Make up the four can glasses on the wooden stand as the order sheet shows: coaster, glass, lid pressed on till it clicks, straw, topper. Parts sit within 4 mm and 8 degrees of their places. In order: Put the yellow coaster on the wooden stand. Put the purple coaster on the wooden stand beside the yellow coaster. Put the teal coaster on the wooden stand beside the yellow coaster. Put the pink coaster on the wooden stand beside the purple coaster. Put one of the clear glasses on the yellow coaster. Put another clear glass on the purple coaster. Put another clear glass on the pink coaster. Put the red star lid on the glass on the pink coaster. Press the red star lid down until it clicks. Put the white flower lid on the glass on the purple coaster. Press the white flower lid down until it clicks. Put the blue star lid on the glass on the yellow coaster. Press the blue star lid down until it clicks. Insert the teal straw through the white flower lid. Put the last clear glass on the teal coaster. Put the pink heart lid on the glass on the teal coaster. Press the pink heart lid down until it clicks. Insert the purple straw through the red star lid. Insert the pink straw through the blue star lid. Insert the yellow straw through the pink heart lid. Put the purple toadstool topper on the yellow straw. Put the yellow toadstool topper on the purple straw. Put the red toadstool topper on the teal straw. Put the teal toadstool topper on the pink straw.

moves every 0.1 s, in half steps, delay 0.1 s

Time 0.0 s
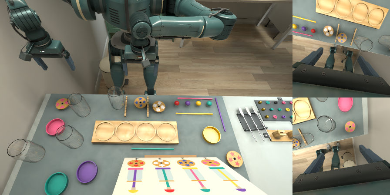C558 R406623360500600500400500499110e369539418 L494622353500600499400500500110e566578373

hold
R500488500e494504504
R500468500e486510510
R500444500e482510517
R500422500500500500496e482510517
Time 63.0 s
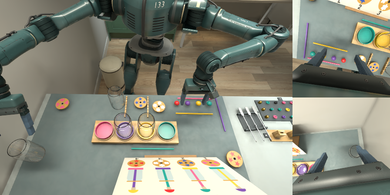C558 R395619282506581441401498487093e395595387 L553645330500598481400500498088e621590372

R439580482490514498500
R460590487494510498500
R482578493
R496556496
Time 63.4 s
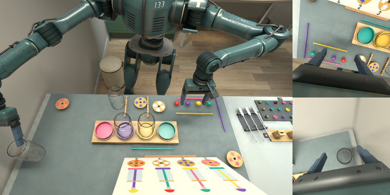C558 R380636278501576435400500498096e397603386 L553645330500598481400500498088e621590372

R500528500498500500500
hold
hold
hold
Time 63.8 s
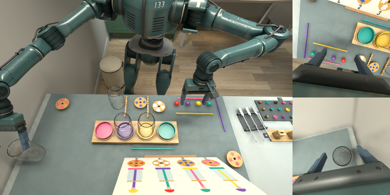C558 R380641278501576435400500498096e397605387 L553645330500598481400500498088e621590372

hold
hold
R502500500
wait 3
R502520500
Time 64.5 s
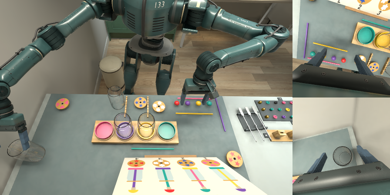C558 R381641278501576435400500498096e397605387 L553645330500598481400500498088e621590372

R504538500500500500494
R504550500
R500548500500500500495
R500546502
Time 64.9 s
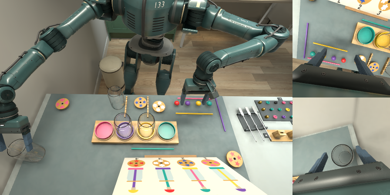C558 R381649277501576435400500498086e399609387 L553645330500598481400500498088e621590372

R502538500
R502522500
R500508500
hold
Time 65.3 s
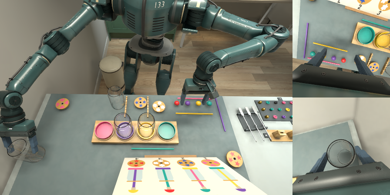C558 R381656277502576435400500498085e400611386 L553645330500598481400500498088e621590372

R498500500500500500478
hold
hold
hold
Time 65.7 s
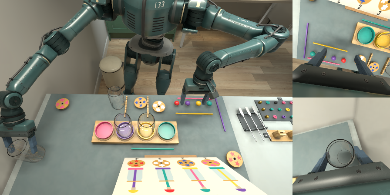C558 R381656277502576435400500498075e400611386 L553645330500598481400500498088e621590372

hold
hold
R504478500
R512458504500498500500e478484513
R540450513498492500500e461486529
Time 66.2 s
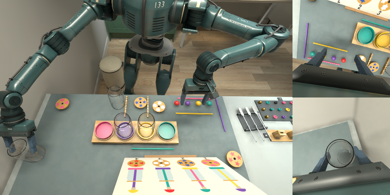C558 R381655278502576435400500498075e400611386 L553645330500598481400500498088e621590372

R571460528500486500500e457502541
R591470535500480500500e463512541
R597478537500480500500e471508533
R599484537500480500500
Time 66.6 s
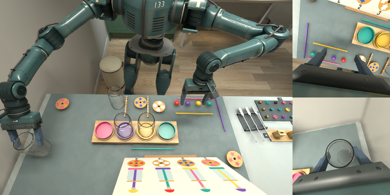C558 R397646284508576435401500487075e390611395 L553646330500598481400500498088e621590372

R599486537500478498500
R599486535500478498500
R599484535500478498500
R601484537500480500500
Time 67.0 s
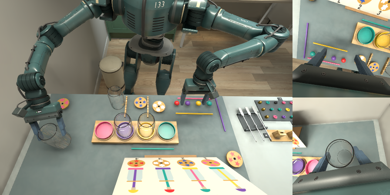C558 R418643292518576438404500472075e388612399 L553645330500598481400500498088e621590372

R599484537500480500500
R599482537500478500500e504496494
R599484537500478500500e506494490
R595490535500480498500
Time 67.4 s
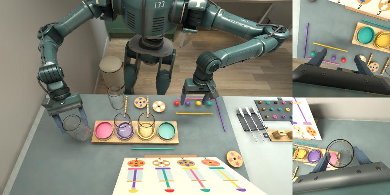C558 R436640299526576441408500460075e388612398 L553645330500598481400500498088e621590372

R587502534500482498500
R557518520500488500500
R524530509
R506522502
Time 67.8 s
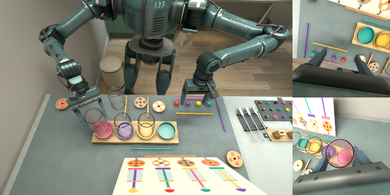C558 R454642306533576444414500449075e391615396 L553645330500598481400500498088e621590372

hold
hold
R498504502
R498510502
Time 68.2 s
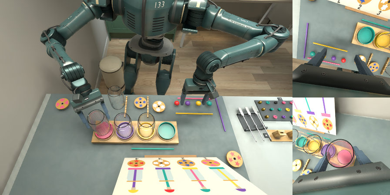C558 R454644306533576444414500449075e391615396 L553645330500598481400500498088e621590372

R500516502
R500520500
R500522500
R500520500
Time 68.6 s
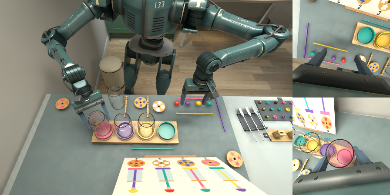C558 R454648306533576444414500449075e391617397 L553645330500598481400500498088e621590372

R500512502
hold
hold
R500502500
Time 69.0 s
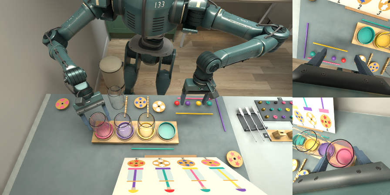C558 R454650306533576444414500449075e391618397 L553645330500598481400500498088e621590372

R500504500502500500512
hold
hold
hold
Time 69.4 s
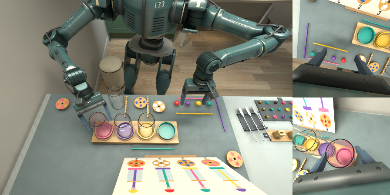C558 R454650306533576445414500449087e392618397 L553645330500598481400500498088e621590372

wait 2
R500476500 L516506484498494500500
R498450500 L531512465498486498500
R496424502500502500500 L550520445496478498500
R490410508504506500500 L562526432494472498500
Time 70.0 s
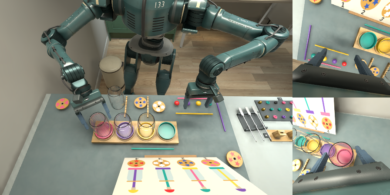C558 R454643306533576445414500449087e391616397 L557647325502598480400501491088e622591373

R478402517508512500500 L570530424492468496500
R467410525510520500500e486446498 L572530422492468496500
R457440531514526502500 L572530422492468496500
R449472535518530501500 L572530422492468496500
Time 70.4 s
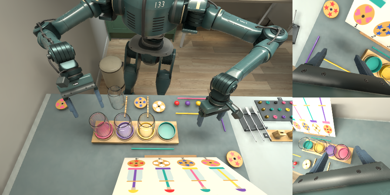C558 R448624310527579445409503459087e389607396 L572653308509597477405501468088e622592373

R447498538518532499500 L570532422492468496500
R447514540518532499500 L570530422492468496500
R447528542518532501500 L570530424492468498500
R449534539518532501500 L570530424492470498500
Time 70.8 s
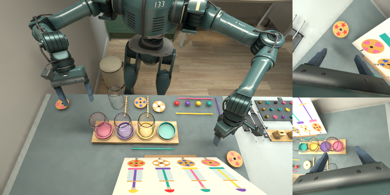C558 R437624319515586452402507482087e385603400 L587660292517595475415501447088e619594369

R447536540518532501500 L568534426492470496500
R447536542518532499500 L560540432492472496500
R449536541518532499500 L537542457494482498500
R449536541520532501500 L515540482
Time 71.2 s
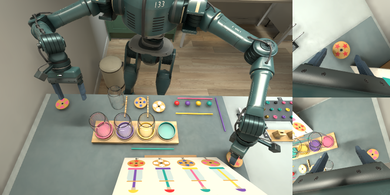C558 R425633328503593462401507510087e380604408 L601669277524594475429500430088e610599361

R449536541520532501500 L502526494
R449536541518532501500e485498528
R449536541518532501500
R453532539516530500500
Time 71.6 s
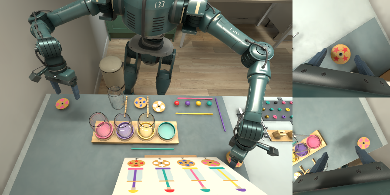C558 R414641337495597476406503534087e377604413 L601673276524594475429499430088e609601360

R463526533514524500500
R475516523510516500500
R488508510504508502500
hold
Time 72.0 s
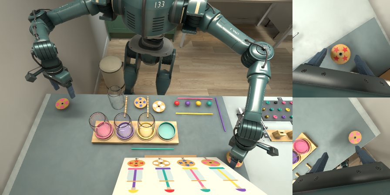C558 R408645342492598484411501546087e376605416 L601673276524594475429499430088e609601360

R500500500500500500500
hold
L500502500500500500497
L500514500
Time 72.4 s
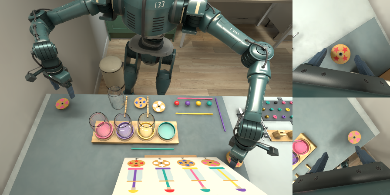C558 R408645342492598484411501546087e376605416 L601673276524594475429499430085e609601360

L500526500500500500495
L500528500e492504492
L500522500
L500510500
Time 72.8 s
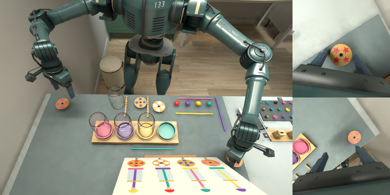C558 R408645342492598484411501546087e376605416 L601677276524594475429499430080e608602359

hold
hold
L500500500500500500478
hold
hold
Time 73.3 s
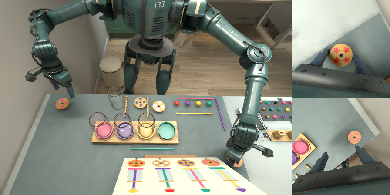C558 R408645342492598484411501546087e376605416 L601678276524594475429499430078e608602359

hold
hold
hold
L500476500
L498450500
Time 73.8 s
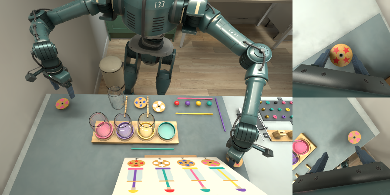C558 R408645342492598484411501546087e376605416 L601678276524594475429499430068e608602359

L492420502500502500500
L482404505502504500500
L468398505500508500500
L452404507500510500500
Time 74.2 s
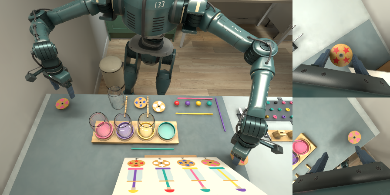C558 R408645342492598484411501546087e376605416 L599660277523594474427499431068e612595361

L436414512500514500500
L424426514502520500500
L410442517502522500500
L400458519500524500500
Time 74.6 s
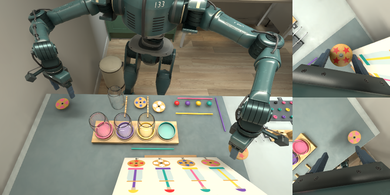C558 R408645342492598484411501546087e376605416 L585643280520594472419499441068e611590361

L395470519500526500500
L395478519500526500500e471484477
L391484519500528500500
L391486521500528500500
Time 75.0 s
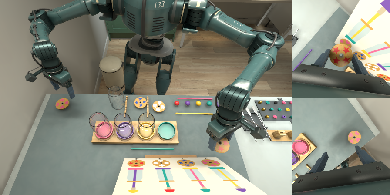C558 R408645342492598484411501546087e376605416 L562637284515594468410500457068e605587356

L393486521502526500500
L391486521500526502500
L391486521500528502500
L393486521500528500500
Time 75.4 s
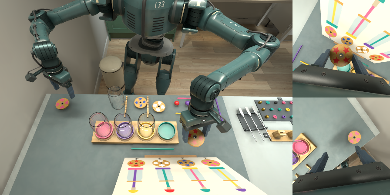C558 R408645342492598484411501546087e376605416 L539634289508594466403499476068e595586350

L393486521500526500500
L391486521500526500500
L391486521500528500500
L391484521500528500500
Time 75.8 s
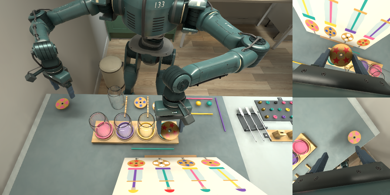C558 R408645342492598484411501546087e376605416 L515631294501594465400500496068e581584344

L391484521500528502500
L393486521500526502500
L393486521500526500500
L391484523500528500500
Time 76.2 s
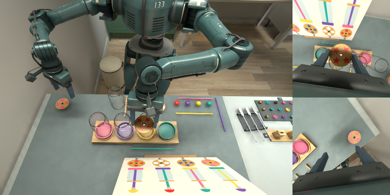C558 R408645342492598484411501546087e376605416 L495628298495594466401500513068e569583341

L391484523498528502500
L393486521498526502500
L393488521500526500500
L395494523500526500500
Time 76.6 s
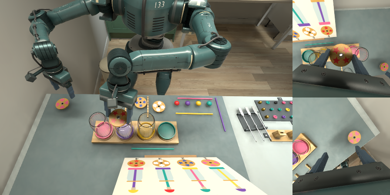C558 R408645342492598484411500546087e376605416 L472625303488594467406500533068e551581341

L407522521500524500500
L426550516498518502500
L458558507498510502500
L484550502
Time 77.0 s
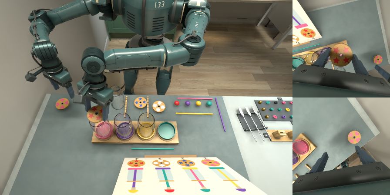C558 R408645342492598484411501546087e376605416 L451631308483594470413500549068e533585345

R500500500 L498528500500502500500
hold
L502500500
hold
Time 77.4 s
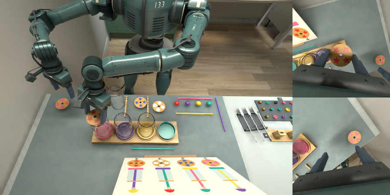C558 R408645342492598484411501546087e376605416 L450636308482594470414500550068e533587345

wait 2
L500504500
L500506498
L500510498
L500512500
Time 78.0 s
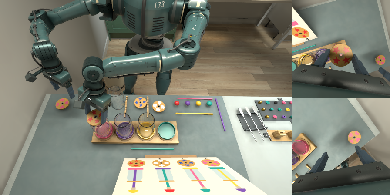C558 R408645342492598484411501546087e376605416 L450637308482594470413500550068e533588345

L500514502
L500514500
L500510500
hold
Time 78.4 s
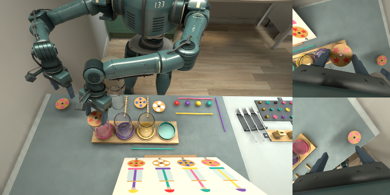C558 R408645342492598484411501546087e376605416 L450639308482594470414500550068e533589345

L500500500
hold
L500500500500500500510
hold
hold
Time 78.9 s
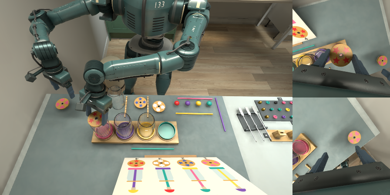C558 R408645342492598484411501546087e376605416 L450640308482594470414500550075e533589345

hold
hold
hold
L500488500
L500478498500500500488
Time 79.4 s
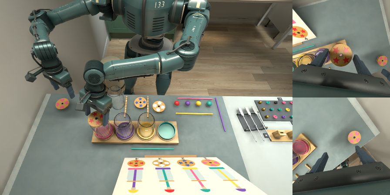C558 R408645342492598484411501546087e376605416 L450639308482594470414500550078e533589345

L500482498
L498494498500500500481
L498500496
L498500494500500500490
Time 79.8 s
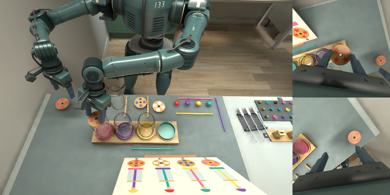C558 R408645342492598484411501546087e376605416 L450637307482594470414500550054e532588345

L498502496
L498504498
L498514500
L500522500
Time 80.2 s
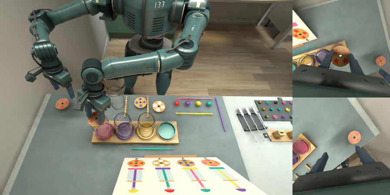C558 R408645342492598484411501546087e376605416 L449638307482594470414500550047e531588345

L500528500
L500536500
L500538500
hold
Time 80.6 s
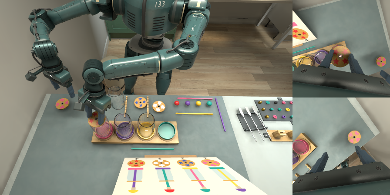C558 R408645343492598483411501546087e376605416 L449638307481593469414500550047e532589345

hold
L500522500
L500506500
L500492498
L500480500
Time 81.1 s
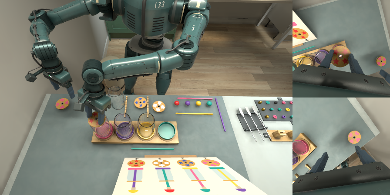C558 R408645342492598484411501546087e376605416 L449638307482594470414500550047e532588345

L500480502
hold
hold
L500500498
L502496500
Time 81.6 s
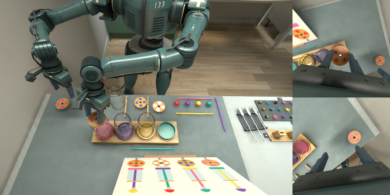C558 R408645342492598484411501546087e376605416 L449635307482594470414500550047e531587345

L506478504
L516460510502502500507
L547468525504506498500
L579490542504508496510
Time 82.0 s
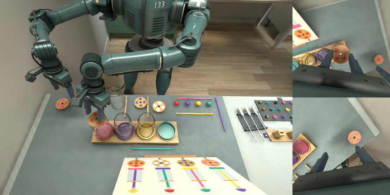C558 R408645342492598484411501546087e376605416 L451631308482594470414500551051e533584345

L598508551506510496500
L600514555506510496506
L600516557508510494500
L600518557508510494506
